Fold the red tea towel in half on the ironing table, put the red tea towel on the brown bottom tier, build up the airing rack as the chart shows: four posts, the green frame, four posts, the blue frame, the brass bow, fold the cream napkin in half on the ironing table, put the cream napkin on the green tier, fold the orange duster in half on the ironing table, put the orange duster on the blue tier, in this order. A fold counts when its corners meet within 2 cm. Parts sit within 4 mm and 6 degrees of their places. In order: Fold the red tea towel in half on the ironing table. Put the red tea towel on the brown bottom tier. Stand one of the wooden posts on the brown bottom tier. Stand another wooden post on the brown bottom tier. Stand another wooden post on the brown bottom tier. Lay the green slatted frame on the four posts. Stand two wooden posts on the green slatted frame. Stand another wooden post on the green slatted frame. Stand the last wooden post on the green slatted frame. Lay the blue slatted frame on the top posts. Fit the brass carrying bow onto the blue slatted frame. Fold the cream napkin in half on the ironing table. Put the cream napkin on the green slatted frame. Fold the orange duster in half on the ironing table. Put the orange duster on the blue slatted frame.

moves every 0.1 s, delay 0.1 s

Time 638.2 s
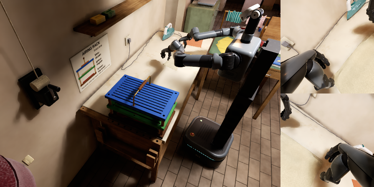C543 R614736678500600500419500559042t517517623i526576625m506576625r485576621e721677645 L566738630500600500565500424043t517483624i526424625m506424625r487460567e573675521

R519496497
R515497498
R511497499
R506498499
hold
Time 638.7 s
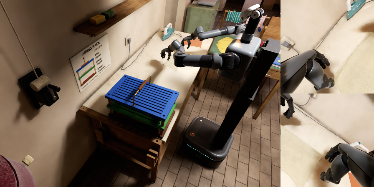C543 R623734676500600500419500559042t517517623i526576625m506576625r485576621e730671644 L566738630500600500565500424043t517483624i526424625m506424625r487460567e573675521

hold
R495503501t500503500i500499500m500499500r500499500 L500502500500499500500t500498500i500501500m500501500
R490507502t500506500i500495500m500495500r500495500 L499505500t500494500i500505500m500505500
R484512503t500506500 L499508500500499500500t500494500
R480514504i500495500m500495500r500496500 L499510500500498500500t500499500i500501500m500501500
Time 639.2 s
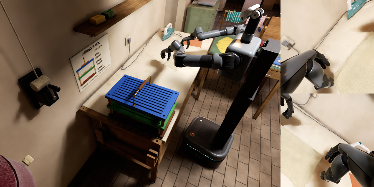C543 R620736677500600500419500559036t517521624i526574625m506573625r485573621e728673644 L566739630499600500566500425037t517480624i526427625m506427625r487460567e573675521

R479514505t501505499m500499499r500498500 L499511499500498500500t500493499i500503499m500503499r500500499
R479515505t500501500m500499500 L499511499500498500500t500499500i500502500m500502500r500499500
R479515504t500503500i500498500m500498500 L499510500500498500500t500496499i500503499m500503499r500500499
R480514504t500499500i500499500m500499500 L499510500500498500500t501492499i500505500m500505499r500500497e502502502
R482513504501500501500t500499500 L500509500501498500500t500501500i500500501m500500501r500500501
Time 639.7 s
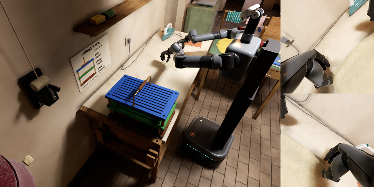C543 R607745680500600500419500559027t517525623i526569625m506569624r485570621e714684644 L566746630500600500569500427026t517473623i526431624m506431624r487460565e575678522

R484510503i500501500m500501500 L499507500t500503501i500499501m500499501
R488508502 L499506499500499500500r500500502
R492505501 L500504499
R496502500 L501502500
hold
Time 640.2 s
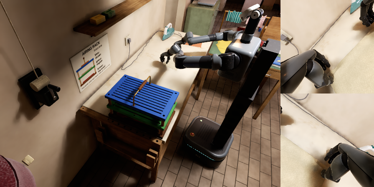C543 R601749682500600500419499559030t517524623i526570625m506570624r485570621e708687644 L565749630500600500570500429029t517476624i526430625m506430625r487460567e576680523

R500500500
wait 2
L500501500
R500504500 L500505499
R501509499 L500509499
R501511499 L500510500
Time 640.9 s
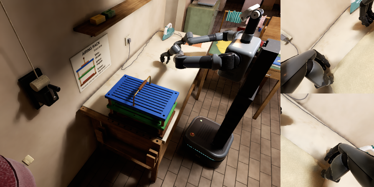C543 R601750682499600501419499559030t517524623i526570625m506570624r485570621e708688643 L566750630500600500570500429030t517476624i526430625m506430625r487460567e576681523

R501511500 L500510500
R500508500 L501508500
R500505500 L501505500
R500505500 L500505499
R500506500
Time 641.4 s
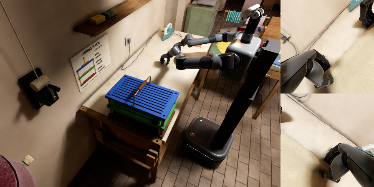C543 R602754681499600501419499559030t517524623i526570625m506570624r485570621e707690643 L566753630500600501570501429029t516476624i526430625m506430625r487460567e577683523

hold
Rt501499501 Lt500502500
L499506500
R500507500
R500507500 L500505500t501502501
Lt501503501i500499500
R500506500
L500506500
hold
L500506500
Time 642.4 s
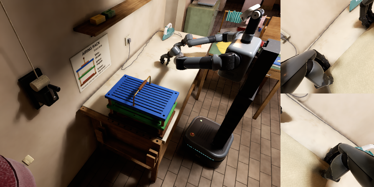C543 R602754681499600501419499559029t516524624i526570625m506570624r485570621e707690642 L566753630500600501570501429030t517476624i526430625m506430625r487460567e577683523

Lt501504501
hold
Rt501502500i500497500m500498500r500497500 Lt500500501i500504500m500503500
R499506501499500499500t501505500i500495500m500495500r500495500 L499506501499500499500t500496500i499506500m500506500
R498506502498500498500 L498505502498500499500t500495500i499506500
R496506503t500505500i500495500m500495500r500495500 L497505503t500495500i499506500m500506500
R496505503499500499500t500501500i500495500m500495500r500495500 L496505503499500499500t500495500i499507500m500506500
R497505503i500495500m500495500r500495500 L497505502t500494500i499506500m500506500
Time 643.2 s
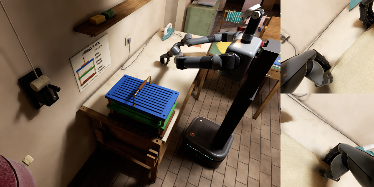C543 R601754682502600498419502559022t516525624i525564625m506564625r486563621e705689643 L565753631501600499570498428018t516472624i525438625m506438625r487460567e578682525

R497506503i499495500m500495500r500495500 L497506502t500494500i499507500m500506500
R498506502500500499500i500495500m500495500r500495500 L497505501t500494500i499507500m500506500
R498506502i500495500m500495500r500495500 L497505501t501493499i499507499m500506499
R498506503i499494500m500495500r500495500 L497506502498499499500t501493500i499508499m500506500
R499506502i500495500m500495500r500495500 Lt500493499i499508498m500506499
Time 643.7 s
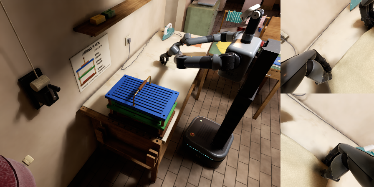C543 R599754683502600498419503559015t516524624i524556625m506556625r487556621e703689643 L564753632502600498570497429003t516466624i524446625m506447625r487460567e579682526

Ri499494500m500495500r500495500 L498505500t500498500m500505500
Ri499494499m500495500r500495500 Lt501490497m500504498
Ri499494499m500495500r500495500 Lt502480493i499509497m500507496r500500498
Rt501510498m500499499r500496500 Lt504469487i499514494m500511493r500500497
Rt502521495i499491497m500497498 Lt504468486i499516493m500512493
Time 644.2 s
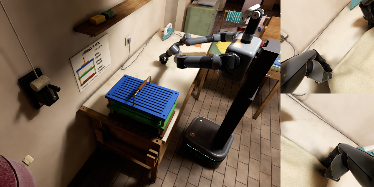C543 R599754683502600498419503559006t516526624i524548624m506549625r487549621e702689643 L564753632502600498570497429000t516464624i524450625m506451624r487460565e579682527

Rt503531490i499486494m500494496 L499505500r500500497
Rt504530489i499487493m500492496 Lr500500497
Ri499486493
Ri499485493m500493497 Lr500500497
Rt504526490
